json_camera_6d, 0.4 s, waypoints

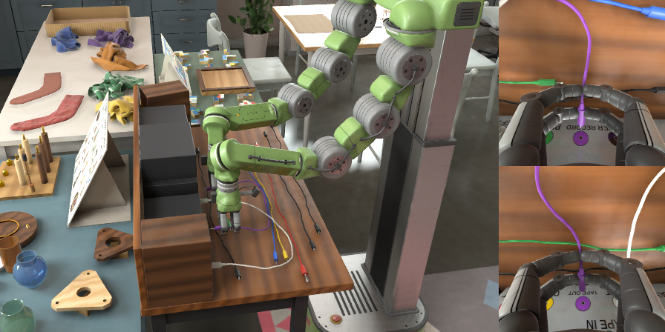R -101 79 1753, -1 85 52, 18 51 -84, 0, tips 18 -8 131, 18 6 131, -18 10 129, -18 -11 129. L -60 186 1568, -1 85 53, 18 52 -84, 0, tips 19 8 131, 18 -6 131, -18 -10 129, -18 10 129. Base. Camera 1022, 1 -85 -53
{"right": {"position": [-0.101, 0.079, 1.753], "rotation": [0.983, -0.086, 0.160, 0.181, 0.514, -0.838], "gripper": 0.000, "thumb": [0.018, -0.008, 0.131], "index": [0.018, 0.006, 0.131], "middle": [-0.018, 0.010, 0.129], "ring": [-0.018, -0.011, 0.129]}, "left": {"position": [-0.060, 0.186, 1.568], "rotation": [0.984, -0.088, 0.157, 0.180, 0.520, -0.835], "gripper": 0.000, "thumb": [0.019, 0.008, 0.131], "index": [0.018, -0.006, 0.131], "middle": [-0.018, -0.010, 0.129], "ring": [-0.018, 0.010, 0.129]}, "base": [0.000, 0.000, 0.000]}

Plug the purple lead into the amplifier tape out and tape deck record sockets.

{"right": {"position": [-0.106, 0.079, 1.752], "rotation": [0.983, -0.086, 0.160, 0.181, 0.514, -0.838], "gripper": 0.000, "thumb": [0.018, 0.008, 0.119], "index": [0.018, -0.019, 0.112], "middle": [-0.018, -0.012, 0.114], "ring": [-0.018, 0.011, 0.114]}, "left": {"position": [-0.066, 0.185, 1.566], "rotation": [0.984, -0.088, 0.158, 0.180, 0.519, -0.835], "gripper": 0.000, "thumb": [0.019, -0.008, 0.119], "index": [0.018, 0.018, 0.112], "middle": [-0.018, 0.011, 0.114], "ring": [-0.018, -0.011, 0.114]}, "base": [0.000, 0.000, 0.000]}
